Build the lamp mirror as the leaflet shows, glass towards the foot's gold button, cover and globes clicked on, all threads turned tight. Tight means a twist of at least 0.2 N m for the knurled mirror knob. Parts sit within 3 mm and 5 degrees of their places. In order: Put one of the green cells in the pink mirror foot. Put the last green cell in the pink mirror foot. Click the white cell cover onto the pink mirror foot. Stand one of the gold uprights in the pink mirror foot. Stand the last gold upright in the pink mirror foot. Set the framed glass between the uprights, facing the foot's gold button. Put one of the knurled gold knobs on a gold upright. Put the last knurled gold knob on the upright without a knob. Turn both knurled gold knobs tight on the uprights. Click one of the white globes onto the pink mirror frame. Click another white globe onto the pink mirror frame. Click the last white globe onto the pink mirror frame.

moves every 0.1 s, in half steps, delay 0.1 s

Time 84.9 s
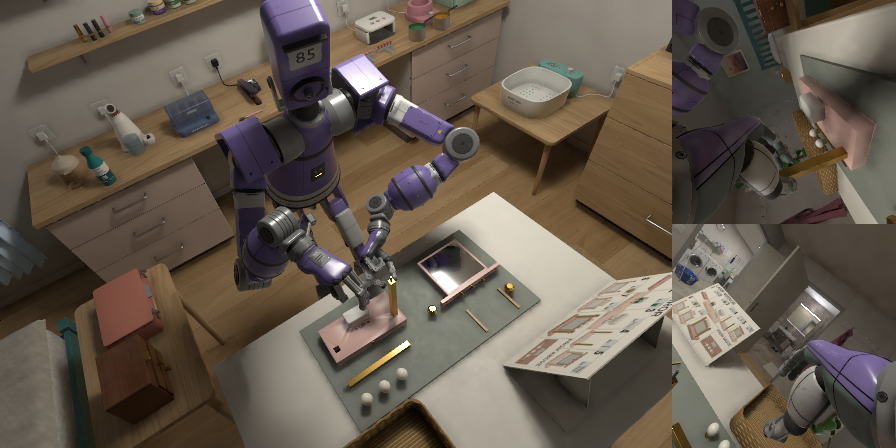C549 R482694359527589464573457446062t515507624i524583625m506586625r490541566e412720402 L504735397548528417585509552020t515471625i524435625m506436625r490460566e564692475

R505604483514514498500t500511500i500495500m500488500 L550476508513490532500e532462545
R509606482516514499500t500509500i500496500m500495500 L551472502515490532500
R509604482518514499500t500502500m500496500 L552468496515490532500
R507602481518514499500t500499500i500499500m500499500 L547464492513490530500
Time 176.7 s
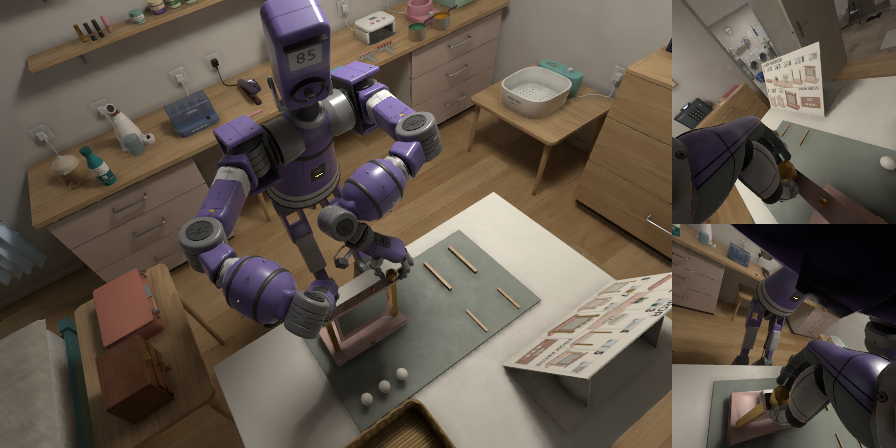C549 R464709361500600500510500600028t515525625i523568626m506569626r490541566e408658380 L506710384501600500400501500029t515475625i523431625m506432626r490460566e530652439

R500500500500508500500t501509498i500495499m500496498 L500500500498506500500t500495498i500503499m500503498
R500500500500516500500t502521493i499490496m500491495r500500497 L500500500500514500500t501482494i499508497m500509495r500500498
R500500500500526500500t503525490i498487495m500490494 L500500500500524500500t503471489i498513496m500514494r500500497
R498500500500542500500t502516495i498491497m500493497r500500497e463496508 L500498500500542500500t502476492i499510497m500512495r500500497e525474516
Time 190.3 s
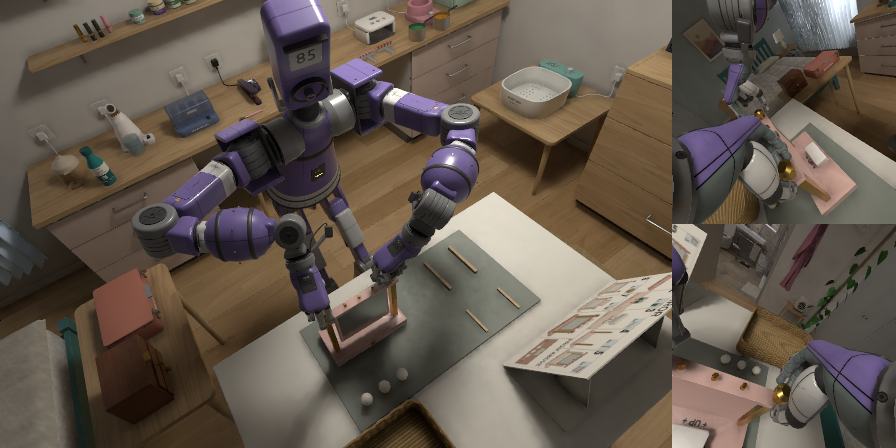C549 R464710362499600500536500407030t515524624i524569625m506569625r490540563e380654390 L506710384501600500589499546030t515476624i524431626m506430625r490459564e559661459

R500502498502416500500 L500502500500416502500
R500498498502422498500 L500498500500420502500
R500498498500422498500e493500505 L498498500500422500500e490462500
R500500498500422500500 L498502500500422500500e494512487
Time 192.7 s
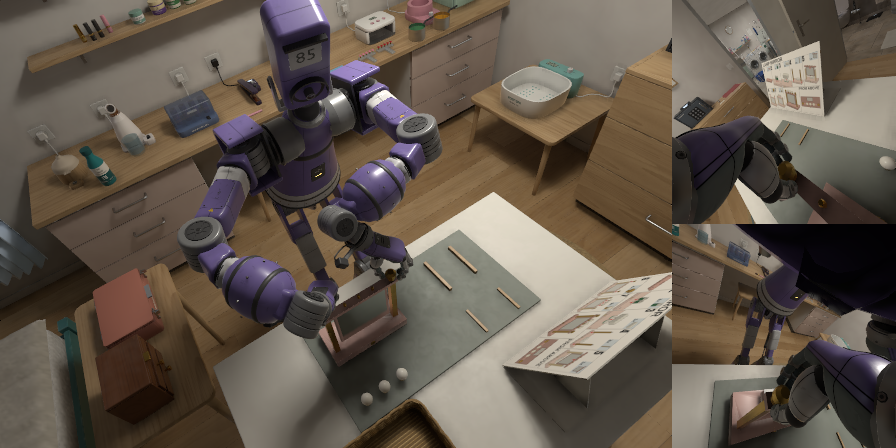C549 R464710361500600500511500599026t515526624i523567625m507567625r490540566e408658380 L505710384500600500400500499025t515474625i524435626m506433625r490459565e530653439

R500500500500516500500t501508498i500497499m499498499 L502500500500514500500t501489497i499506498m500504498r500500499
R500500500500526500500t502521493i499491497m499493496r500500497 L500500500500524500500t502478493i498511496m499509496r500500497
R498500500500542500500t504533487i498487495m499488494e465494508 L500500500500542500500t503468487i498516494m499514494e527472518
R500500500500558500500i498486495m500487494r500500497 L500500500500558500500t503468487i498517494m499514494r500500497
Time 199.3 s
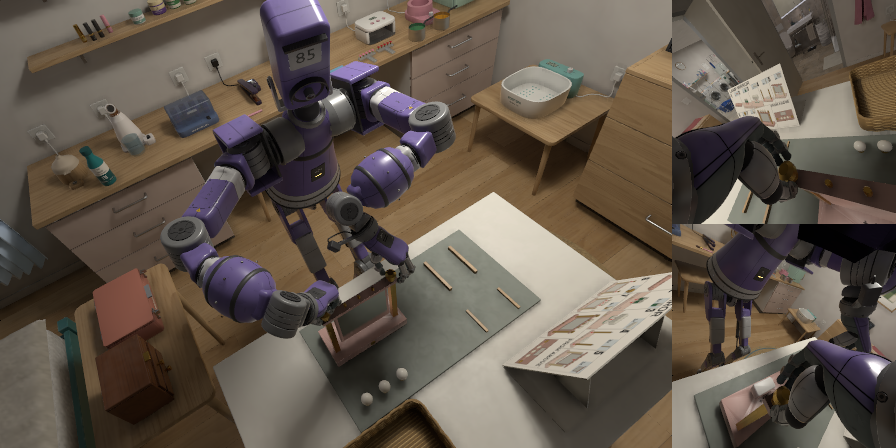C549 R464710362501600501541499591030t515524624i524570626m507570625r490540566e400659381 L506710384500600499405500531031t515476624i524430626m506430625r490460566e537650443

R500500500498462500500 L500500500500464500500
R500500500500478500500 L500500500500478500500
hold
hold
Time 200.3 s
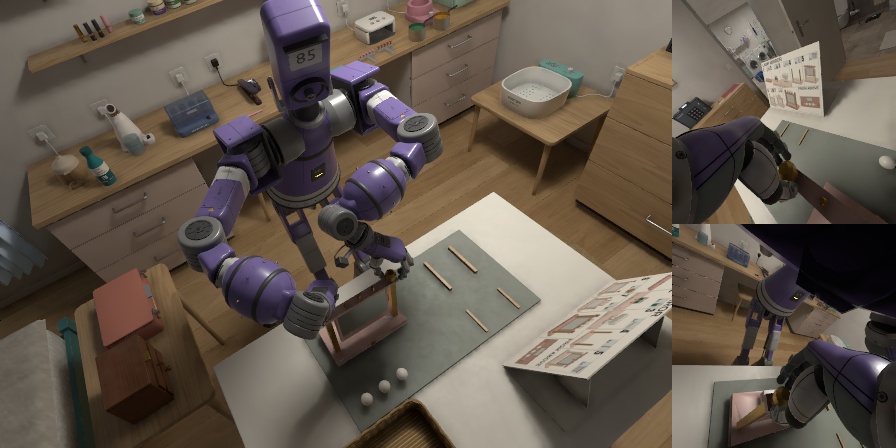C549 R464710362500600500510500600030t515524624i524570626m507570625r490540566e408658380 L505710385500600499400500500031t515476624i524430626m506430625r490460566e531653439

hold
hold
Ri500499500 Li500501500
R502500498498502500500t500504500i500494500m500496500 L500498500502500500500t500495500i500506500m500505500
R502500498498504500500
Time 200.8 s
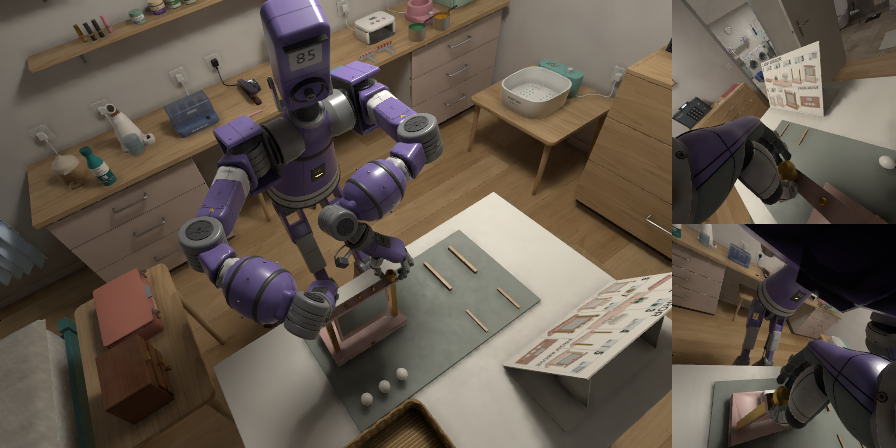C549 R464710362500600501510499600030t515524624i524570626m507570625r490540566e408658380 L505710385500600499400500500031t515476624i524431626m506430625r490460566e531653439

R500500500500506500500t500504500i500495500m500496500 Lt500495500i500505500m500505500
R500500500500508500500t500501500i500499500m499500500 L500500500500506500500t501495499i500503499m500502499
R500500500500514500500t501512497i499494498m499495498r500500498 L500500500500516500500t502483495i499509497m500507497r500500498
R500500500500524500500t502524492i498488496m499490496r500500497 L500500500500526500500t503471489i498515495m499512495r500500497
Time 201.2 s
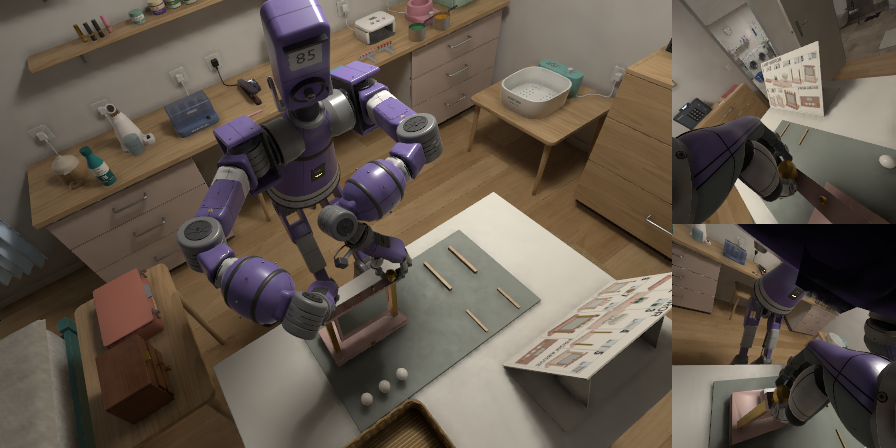C549 R464710361500600500514500599023t515527624i524564626m506566625r490540566e407658380 L505710385500600500400500501022t515473625i524435626m506436625r490460566e530653439

R500500500500542500500t503527490i498486495m500488495r500500497 L500500500500542500500t503469487i497517494m499513494r500500497e521468517
R500498500500558500500t504528490i498485495m500487495r500500497 L500500500500558500500t503472489i497518494m500512495r500500497
R498498500500574500500r500500497e430496520 L500500502500574500500t502479493i498515496m500508497r500500497
R500498500500590498500t504524492i497487496m500488496r500500497 L500498502500590500500t501480493r500500497
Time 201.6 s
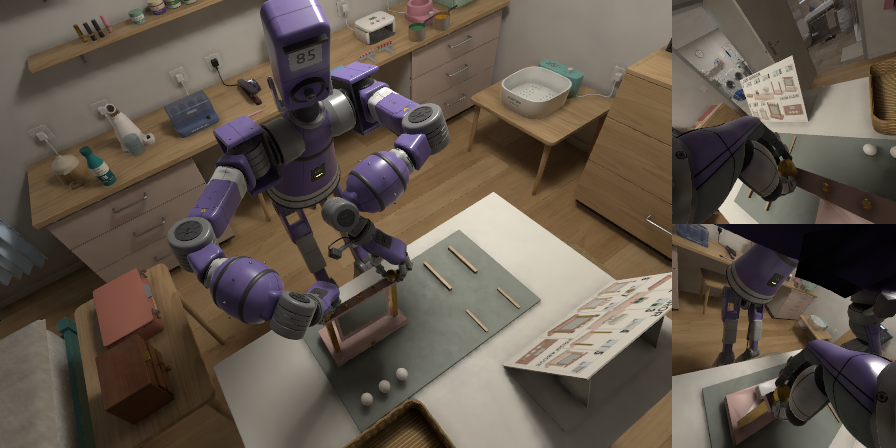C549 R464710361499600500541500591018t514530624i524563625m506565624r490540563e400659381 L505710385500600500405500531018t515470624i523435625m506438624r490459562e535648442

R500500500498600498500t504525490i497486495m500487495r500500497 L500500502500600502500i498514495r500499497
R500500500498606500500r500501497e411498541 L500500500500604502500t501480494i498512496m500507498r500499497
R500500500500604500500t504523492i498487496m499489496r500501497 L500500500500604500500t502481494
R500500500500602498500t503520493i498489496m499490496 L500500500500602500500t502483495m500506498r500499498
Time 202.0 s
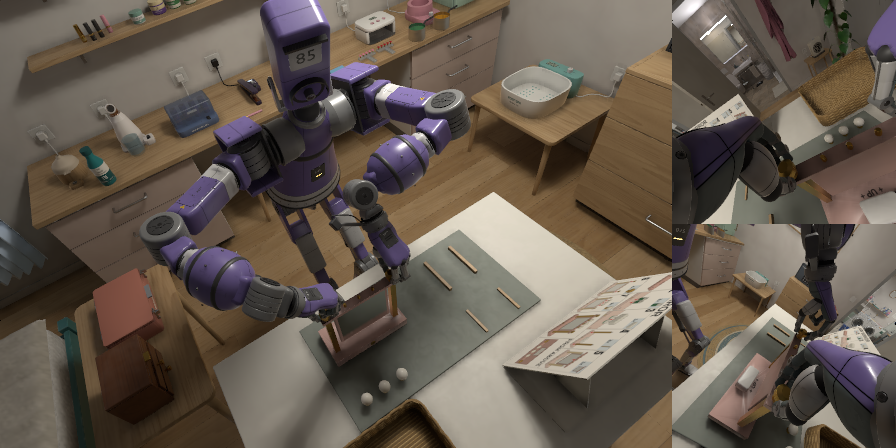C549 R464710361499600499591502542019t515530624i524562625m507564625r490540559e382658388 L505710385500600500448500585019t515470624i524436626m505437624r490459558e550648453

R498500502500598498500t503519494m499491497r500501498 L500500500500598502500t501484495i498510497m500505498e551518552
R500498502500590498500t503518495i498490497m500492497 L502500500500590502500t501485496r500499499
R500498500500586498500t503517495i498491497r500501499e484494511 L502500500500586502500m500504498
R500500500500586498500r500501500 L502500498500584502500
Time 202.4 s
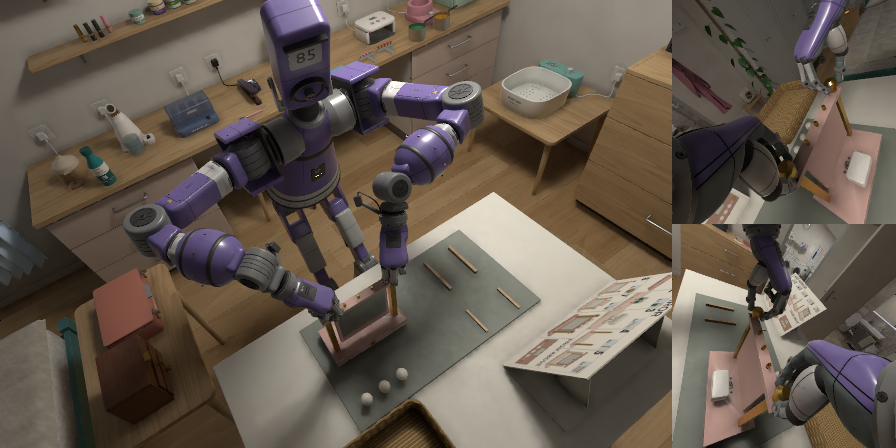C549 R464710362499600500596501473019t515529624i524562625m506564625r490542556e372658394 L505710385501600500516500599019t515471624i524436626m506438625r490458556e561651463

R500500500500584500500t503516495 L502500498502582502500
R500498498500584500500t503518494 L502500498502582502500e493538483
R500498498500588500500t503519494i498489497m500491497 L500500498500586500500
R502500498500590500500t503521493i498489496m500490496 L500500500498590500500
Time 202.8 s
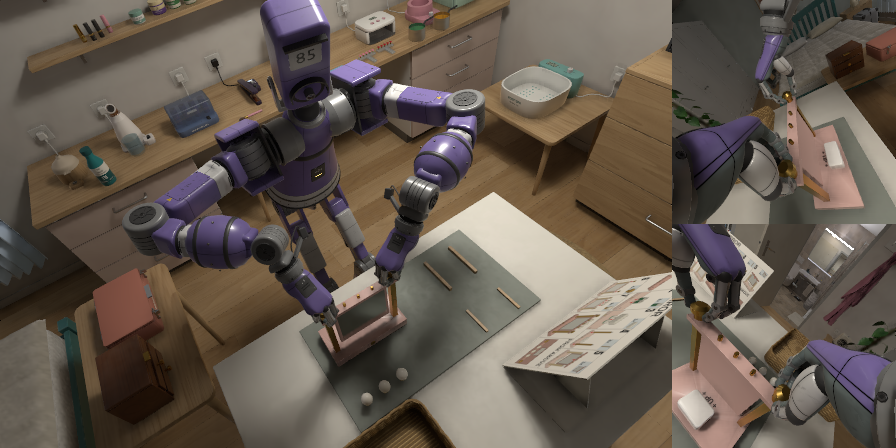C549 R464710362499600500563500422019t515529624i524563625m506564625r490543556e374657393 L506710385500600501569499572019t515471624i524436626m506437624r490457556e562658463

R502500500500596500500i498488496 L500500502500598500500e452534443
R500500500500602500500t503520493i498489496 L500500500500604500500
R500498500500598500500m500491496e592474469 L500500498500598500500
R500498500500586500500 L498500500500584500500
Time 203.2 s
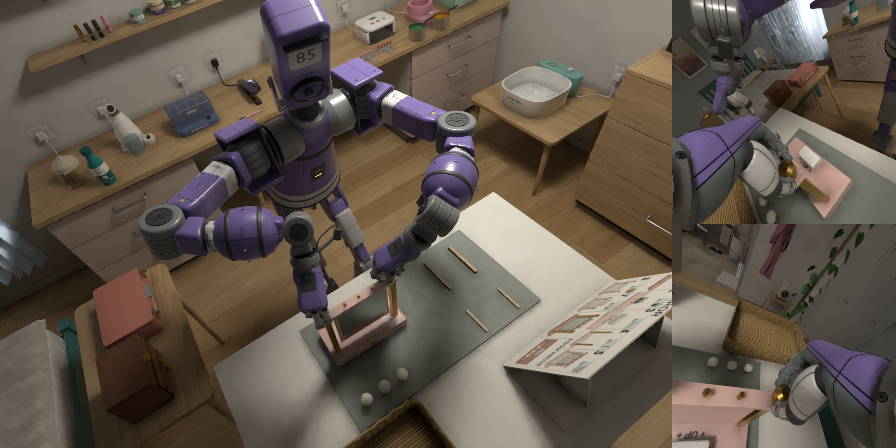C549 R464710361500600500498500400019t515529624i525562625m506564625r490543556e389652386 L506710385500600500600500510019t514471624i524436626m506437624r490457556e552666453

R500498500498570500500 L500498502500568498500
R500498502500552500500e547492490 L500498502500552498500t502484495i498511497
R500498502500532500500 L500498500500534498500t501486496i499510497
R500498502500520502500e522486498 L500498500500520498500t501489497i499509498m501503500
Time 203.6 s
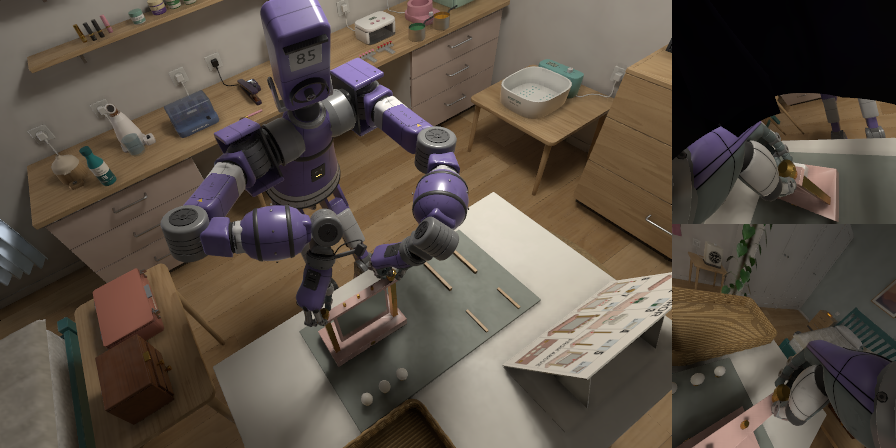C549 R464710361500600499449500414019t515529624i525562625m507564625r490543556e403650382 L505710385500600500591500460019t514471624i524436626m506437624r490457556e539666442

Rt503521493i497489496m499490496 L500498500500508498500m501503499
R500498500
Lt501490497i498508497m500502499
Rt504523492i498487496m500489496 Lt501492498i498507498
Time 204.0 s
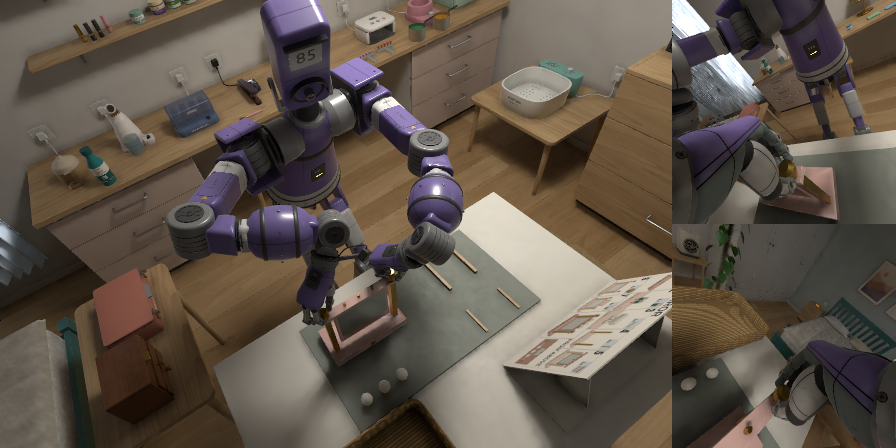C549 R464710361499600500441499419019t515530624i524563625m506564625r490543556e405648382 L505710385500600500587500451020t514471624i524436626m506437625r490457556e535666440

L502500502500500500500i499507498
Lt501489497i499508498
Rt503522492i498488496m500490496 Lt502488497m500503499
Rt503521493i498489496m500491496
R500496500t502519494
Ri498490497m499492497
Rt502518494
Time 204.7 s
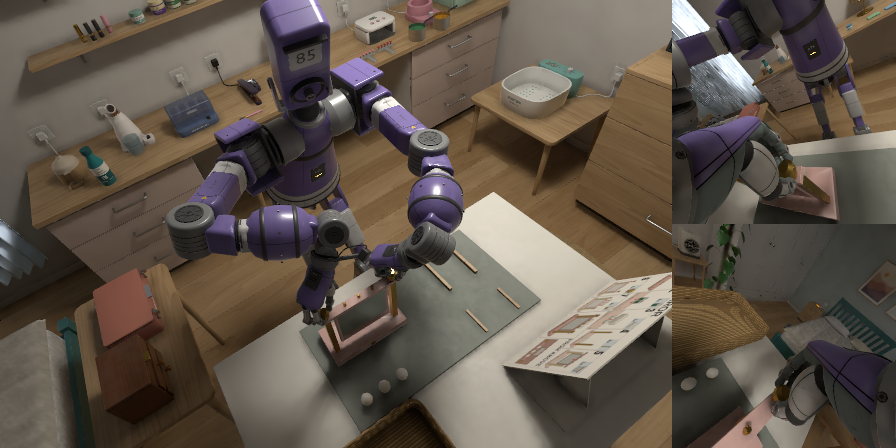C549 R464710361499600500442499419019t516529624i524562625m506564625r490543556e405648382 L505710385500600500587500451020t514471624i524436626m506437625r490457556e535666440

Rt502515495i498492497m500494497 Lt501491498i499507498
R498498502500500498500t501506499i499497499m501497499 L500500500t501496499i499503499m500501500
Rt500499500i500501500m501500500 Lt500501500i500499500m500499500
R500498502502498498500t500499500m500501500 L500500500500498500500t500501500i500499500
R500500500502494500500t500499500i500502500m500502500 L500500500500494500500t500501500i500498500m500498500
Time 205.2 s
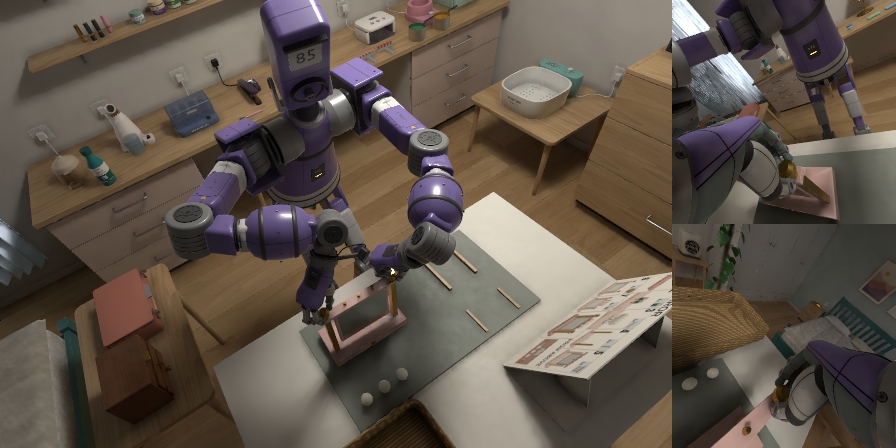C549 R464710362500600500442500419022t516527624i524564626m507565625r490543556e405648382 L505710385500600500587500451022t514473624i524434626m506436625r490457556e535666440

R500500500500488500500t500499500i500502500m500502500 L500500500500486500500t500502500i500498500m500497500
R500500500500478500500t500496500i500504500m500504500 L500500500500478500500t500504500i500496500m500496500e527496516
R500500502500462500500t500497500i500503500 L500500500500462500500t500503500i500496500r500500501
R500500500500446500500m500501500 L500500500500446500500r500501504
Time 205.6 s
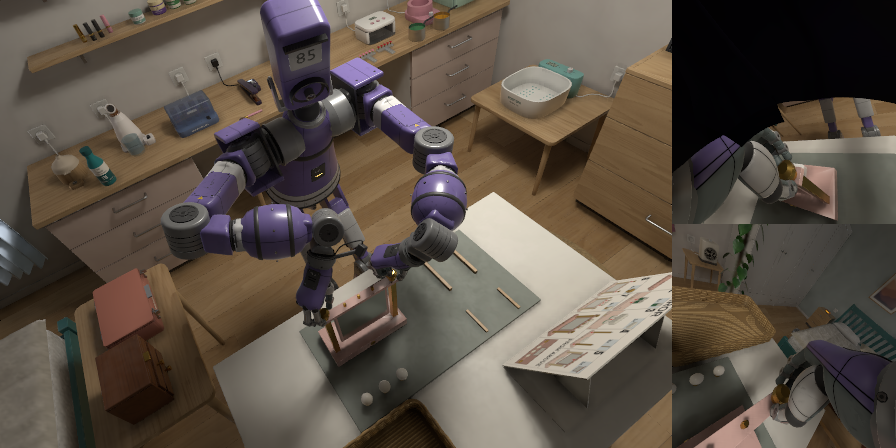C549 R464710361501600500453500412028t516525624i525567626m506568625r490543556e402648382 L506710385501600500593500463029t514475624i524431626m506432625r490457556e538666442

R500500500500428500500i500501500r500500501e434508517 L500500500498428500500i500499499m500499500r500502506
R500500500500414500500r500498505 L500500500498414500500t501500500i500501499r500502506
R498500500500402498500i499501500m500501500r500499505 L500498500498402500500r500501505e574482569
R498502502500398498500m500501500r500499505 L500502500500396502500r500500504
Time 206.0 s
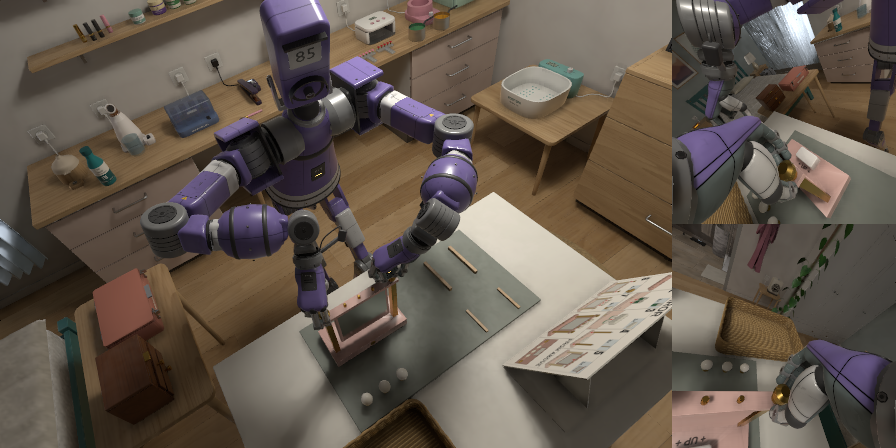C549 R464710362500600500507500400030t516524624i524569626m506569625r490541559e389650386 L506710384501600500598499519031t515476624i524430625m506431625r490459563e552666452

R498498500500402498500t499500500r500499505e426524541 L498498500498402502500e544446556
R500498500500410498500r500499504 L498496500498412502500r500500501
R500500498500416498500 L500500502500418502500
R500502498500420498500r500500501 L500502500500418502500
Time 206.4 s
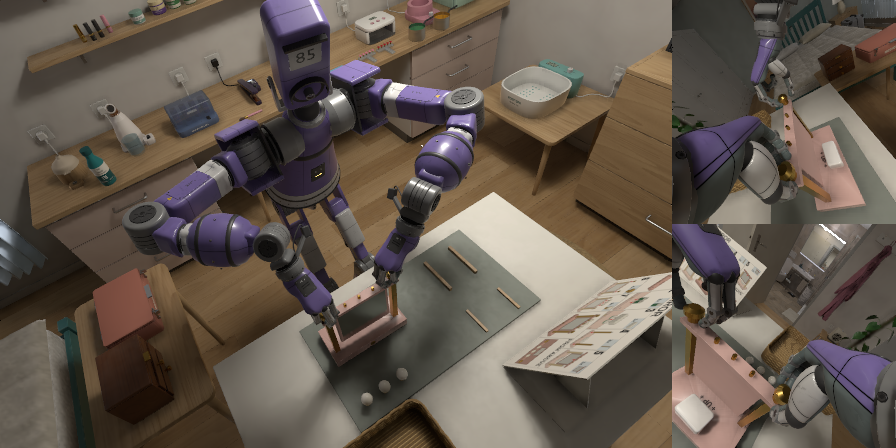C549 R464710362500600500570500428031t515524624i524569626m506570625r490540565e374656394 L505710385501600500563499577031t515476624i524430625m506431625r490459566e561656463

R500498498500420498500r500500501 L500498500500420500500e489464498
R500498498500418500500 L500500500500418500500e491510485
R502500498500414500500 L500498498498412500500
R500502500500410500500 L502500498498408500500
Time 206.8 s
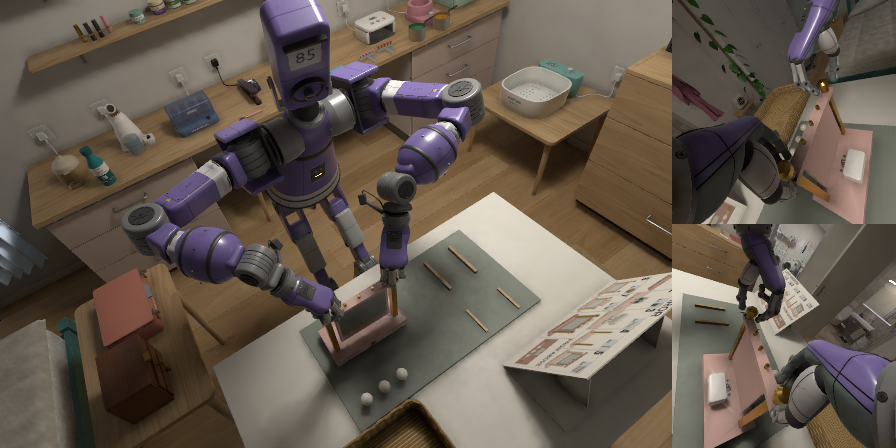C549 R464710362500600500598500480031t515523624i524569626m506570625r490540566e372658395 L505710385500600501509499600031t515476624i524430625m506431625r490459566e560650463

R500500500500402500500 L499498496500402500500
R500500500500394500500 L500500498500394500500
R502500500500392498500 L500500498500392498500
R502500502500392498500 L500500500502392498500e417488439
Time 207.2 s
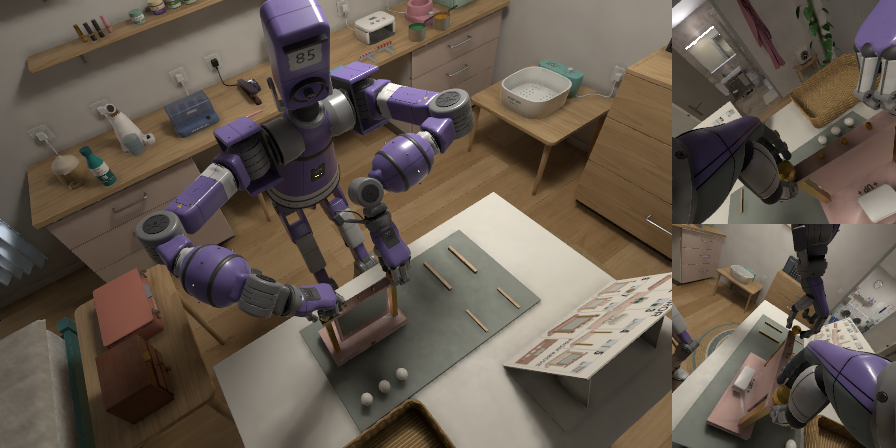C549 R464710361500600500586500550031t515523624i524569626m506570625r490540566e382659388 L505710384500600499440500580031t515476624i524430625m506431625r490459566e551649454

R500500502498402500500 L500500500502402500500
R500500502498410500500e583496474 L500498500500410500500
R500502500498428502500e564490485 L498502502502428500500
R500500500498446502500 L498500502502444498500
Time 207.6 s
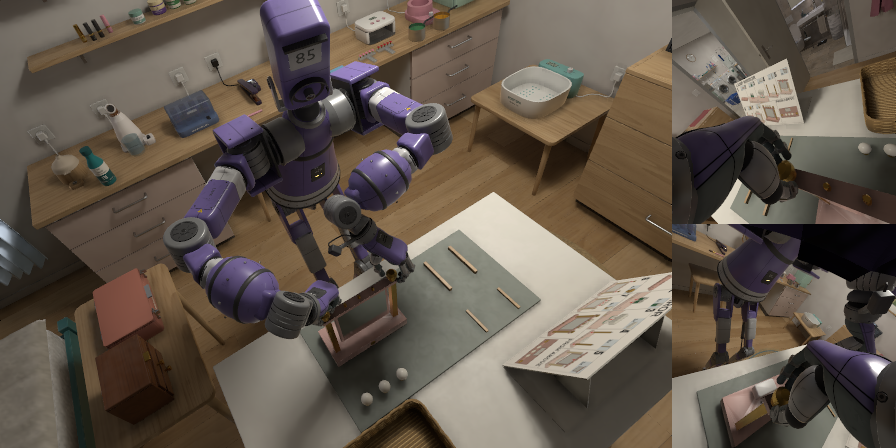C549 R464710362501600500535499594031t515523624i524569626m506570625r490540566e399659381 L506710384500600500403500524031t515476624i524430625m506431625r490459566e536650443

R500498500498464502500 L500500500500464498500
R500500500500478502500 L500500500500478500500
R500500500500488500500
L500500500
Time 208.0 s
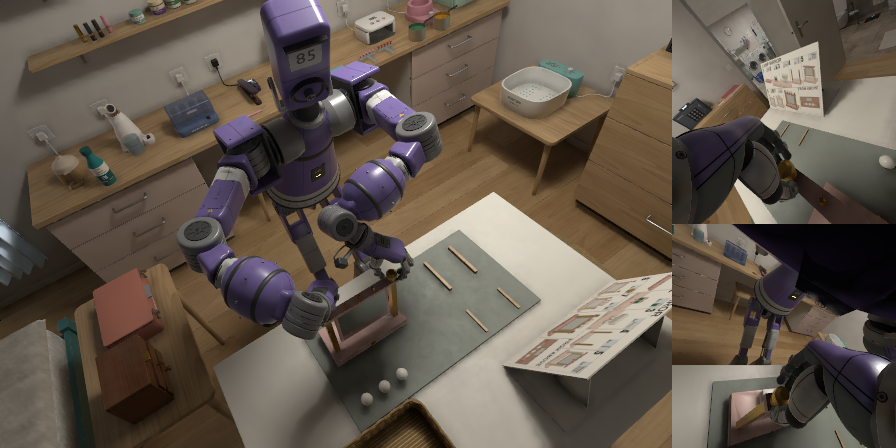C549 R464710362500600501511499599031t515523624i524569626m506570625r490540566e407658380 L505710385500600500400500499031t515476624i524430625m506431625r490459566e530652439

L500500500500500500500
hold
L500500500
hold
R500502500
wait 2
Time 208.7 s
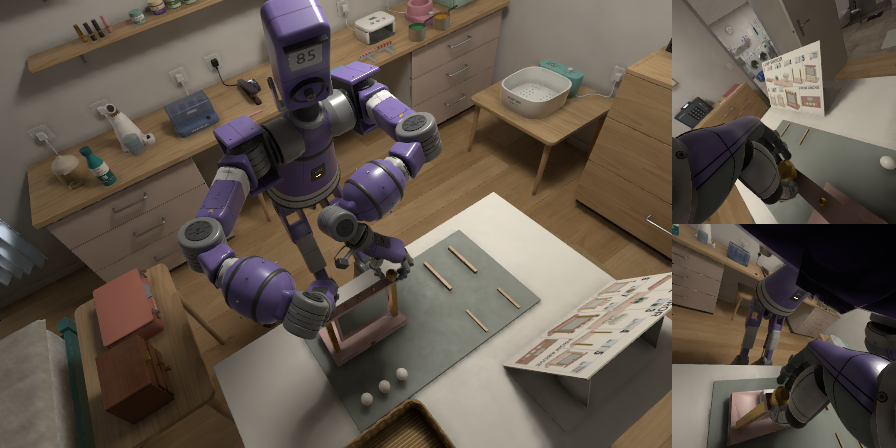C549 R464710362501600500510500599031t515523624i524569626m506570625r490540566e407658380 L505710385500600500400500499031t515476624i524430625m506431625r490459566e530652439

Rt500501500i500499500
R500502498500502502500t500505500i500494500m500495500 Lt500495500i500504500m500504500
L500502500
R502500500498504502500t500505500i500495500m500495500 L500502500500504500500t500495500i500504500m500504500
R502500500498506500500t501505499i500497499m500498499e498494500 L500500500500508500500t500499500i499500500m500499500
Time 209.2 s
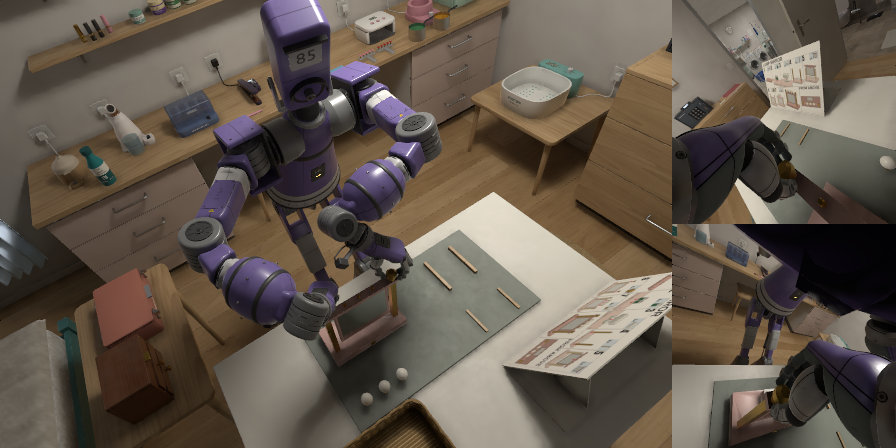C549 R464710361500600500511500599024t515527625i524565626m506566625r490540566e408659380 L505710385500600500400500499024t515473624i524433625m506434625r490459566e530652439

R500500500500514500500t502518495i499491497m499493497r500500498e488490504 L500500500500516500500t501489497i499504499m500505498r500500499
R500500500500526500500t503529489i498486495m499488495r500500497 L500500500500524500500t502479493i498509497m499510496r500500497
R500500500500542500500t504532487i497484494m499486494r500500497 L500500500500540500500t502477492i499511497m499512496
R500498500500558498500t504532487i497483494m500485494r500500497 L500500500500558500500t501480493i499510497m500511496r500500497
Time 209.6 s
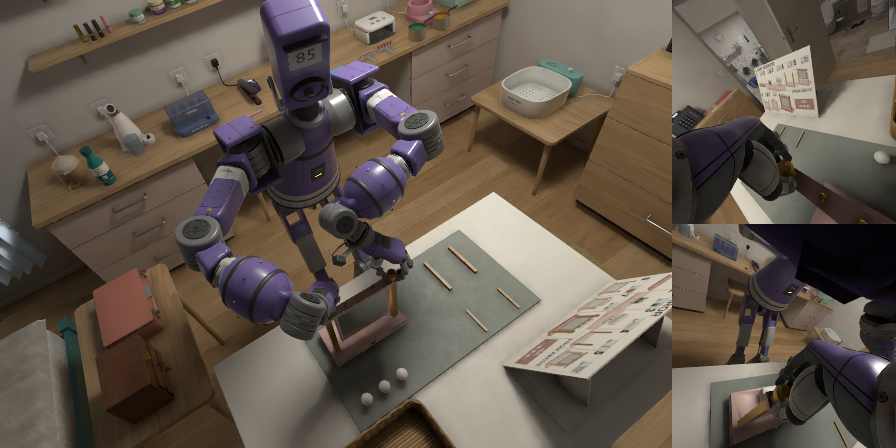C549 R464710361499600500522500598019t514530624i524563625m506564625r490540564e406657380 L505710384500600500401500510020t516470624i523435625m506434625r490459564e532651440

R498498500500574498500t504531488r500500497 L500498500500576500500t500479493i499511497m500511496r500500497
R498498500500588500500t504529488m500486494r500500497e419498525 L500498500500588502500
R500500500500600500500t504525490i498486495m499488495r500500497 L502500502500600502500t500477492m500512496r500500497e574492555
R500500500500606500500t504521493i498489497m499491497r500501497 L502500502500606500500t501474490i498512496m500513495
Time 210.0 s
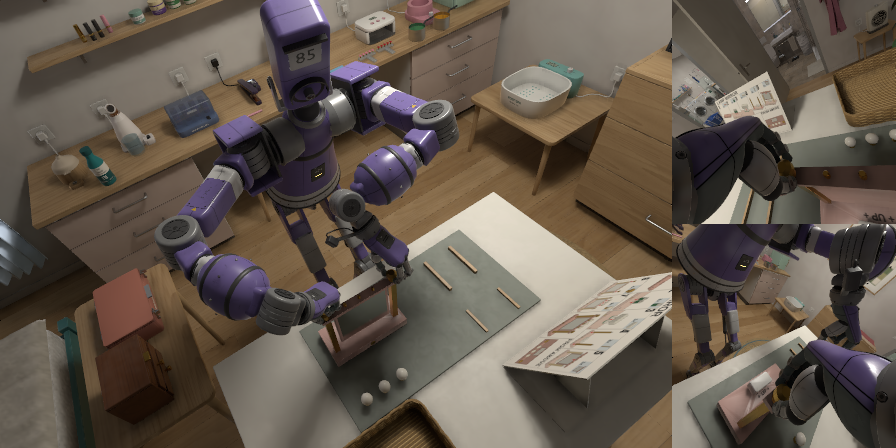C549 R464710361499600500567501574018t514530624i524563625m507564625r490540560e392658384 L505710384500600500419500559019t516470624i524436625m506435625r490459561e542650447

R500498500500604498500t504517494i498491497m500492497r500501497 L500500502500604500500t501471488i498514496m500514494r500499497
R500500500498604498500t503514496i498492498m500494498 L500500500500602502500t502470487i498514495m499515493e560512559
R500500502498596498500t503513497i499492498r500501499 L502500500500596502500r500499498
R500498502500590500500t503515496m500493498 L502500500500590502500t501471488r500499499e535508541
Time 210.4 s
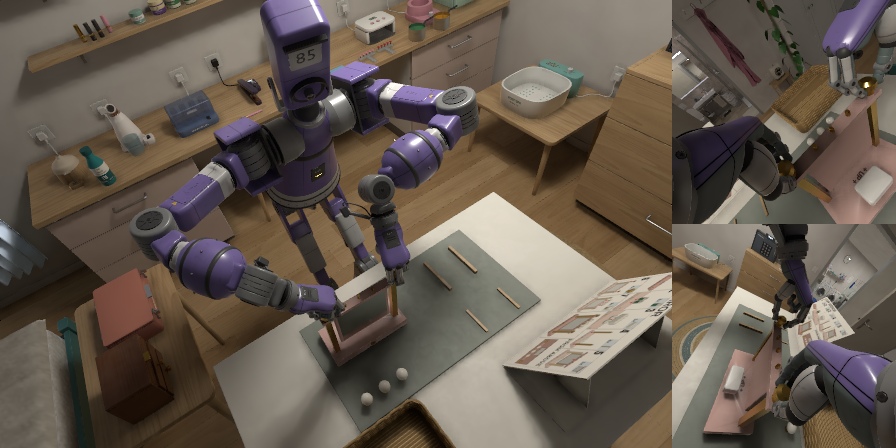C549 R464710361499600500600501506019t514529624i524563625m506564625r490541557e376658392 L505710385501600501482500598018t516469624i524436625m506435625r490459557e557651459

R500500500500588500500t503517495i499491497m500493497r499501499 L502500500500588502500t501473489i498513496m500514494
R500500500500584500500t503516495 L502498498500582502500t501474490i498512496m500513495r500499499
R500500500500584498500t503515496i498492498m500494498 L502498498500582502500t500477491i498510496m500512495e506532501
R500500500500586500500t503516496m500493498 L500500498500584502500t500478492i498510497m500511496e496534488
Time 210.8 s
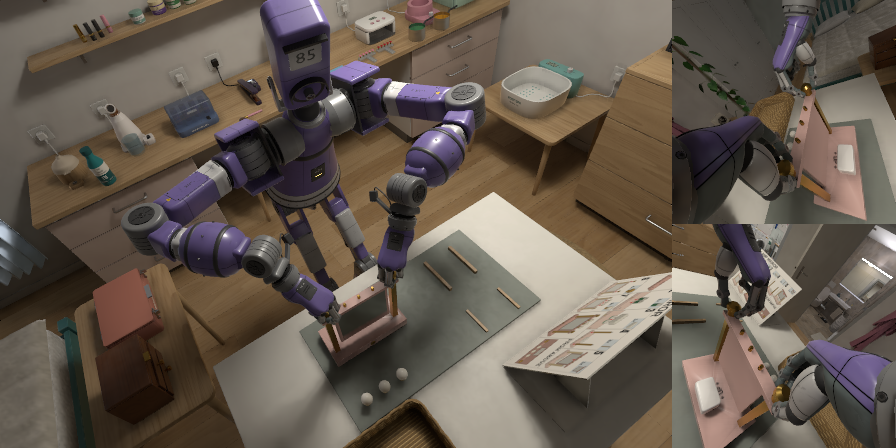C549 R464710362499600500584501445019t514529624i524563625m506564625r489543556e372658395 L505710385501600500545499589018t516469624i524436625m506435625r490457556e562654465

R500500500500588500500t503517495i498491497m500493497 L500498498500588500500t500479492
R500500498500590500500t503516495i498491497 L500498498500590500500t500478492
R500500498500600500500t503514496i498492498m499494498 L500500500500598500500t499479492
R500500500500602502500e595472460 L500500500500602500500e437520435
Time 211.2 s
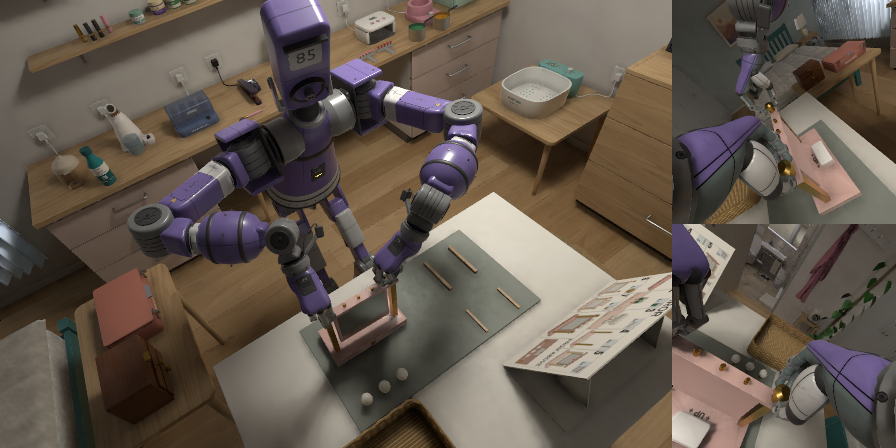C549 R464710361500600500535500406019t514529624i524563625m507564625r489543556e379655390 L506710384500600500589500545019t516469624i524436625m506435625r490457555e559663459

R500500500500598502500t503515496e598466466 L500500500500598500500
R500500500500586502500i499492497 L498498500500586500500
R500498500500570502500t503514496 L498498500500570498500t500477491m500512494
R500500502500554502500t503513496 L498498500500554498500
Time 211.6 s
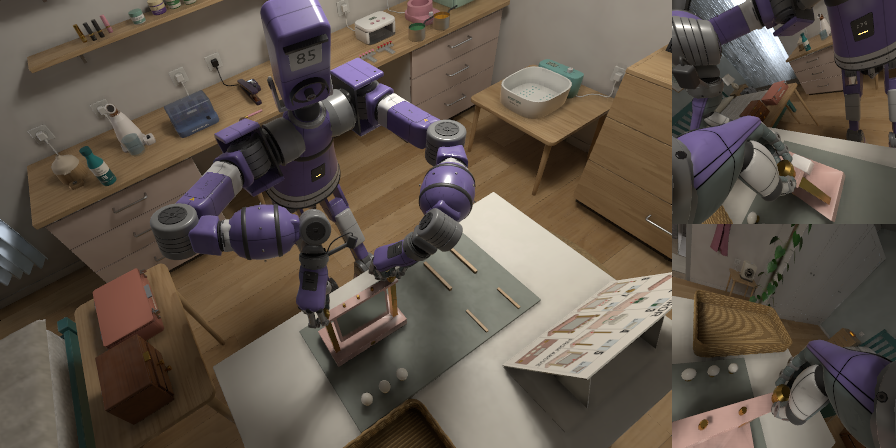C549 R464710361501600500468500405019t515529624i524563626m506564625r489543556e397650383 L506710384499600500598501479019t515469624i524436625m506435625r490457555e545666446

R500498502500534502500t503514496e536486494 L500498500500534498500
R500498502500520502500t503517495i498491497m500493497 L500498502500520498500t501474490i498512496m499514494
Rt503519494i498489497m500492497 Lt501476491m499513495
Rt503520494 L500498500t500482494i498508497m500510496
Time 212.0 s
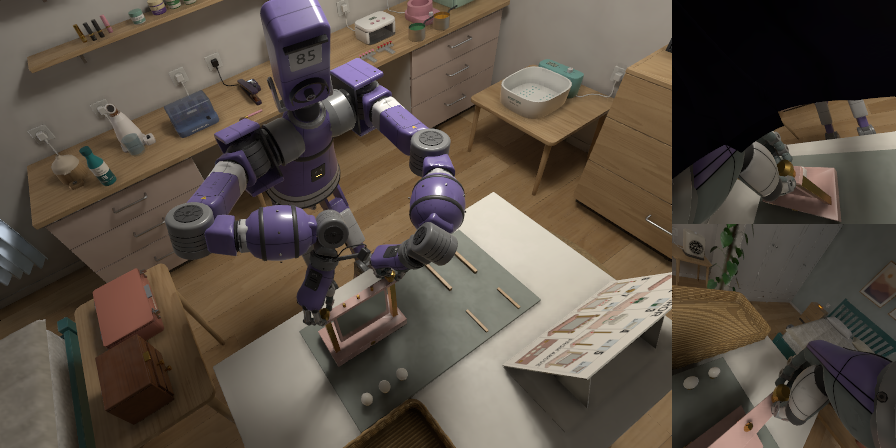C549 R464710361500600500442500419019t515529624i524563625m506564625r489543556e405648382 L505711384499600500588501452018t515469624i524436625m506435625r490457555e536666441

Rt503520493m500491496 L500498500500500498500
Rt503519494m500492497
Rt502518494 Lt500480493i499509497m500511496
Rt502517495i498490497m500493497
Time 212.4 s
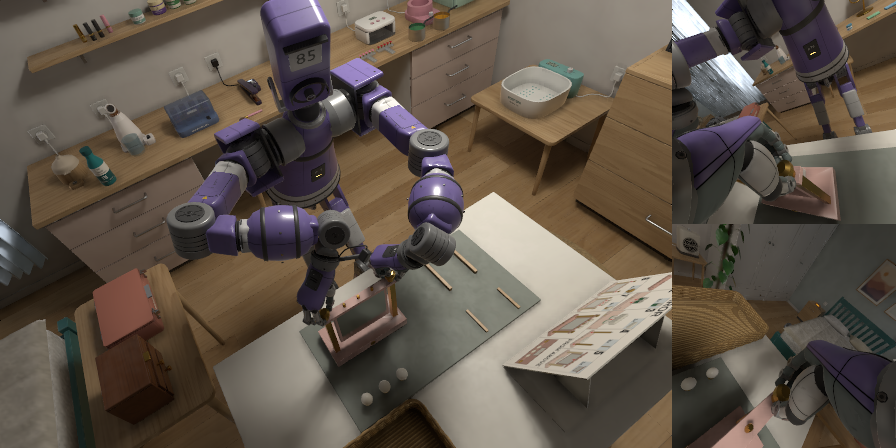C549 R464710361499600500441499419019t515529624i524563626m506564625r489543556e406648382 L505711385500600500587500451019t515470624i523436625m506435625r490457555e535666440

Rt502516495 Li499510497
Ri498491497 L500496500m500512495
Rm500494498
hold
